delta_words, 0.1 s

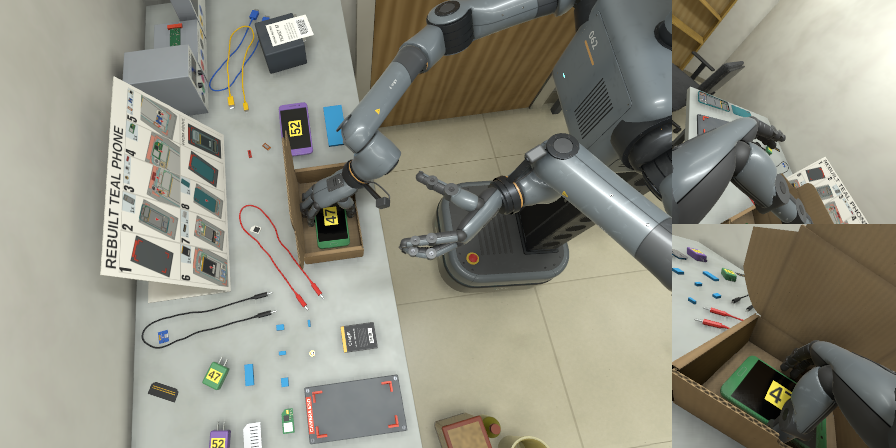R -49 921 355, -3 99 -14, -99 -5 -14, 79, tips 17 -1 124, 28 94 125, 6 94 125, -17 94 121. L 108 639 252, -96 8 26, 25 -12 96, 96, tips 17 13 122, 29 -106 124, 6 -107 125, -18 -107 121. Base. Camera 1792, -4 94 34, 100 4 0

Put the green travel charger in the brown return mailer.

R up 8 tipleft 1 open 1t500500500i500500500m500500500r500500500 L right 0
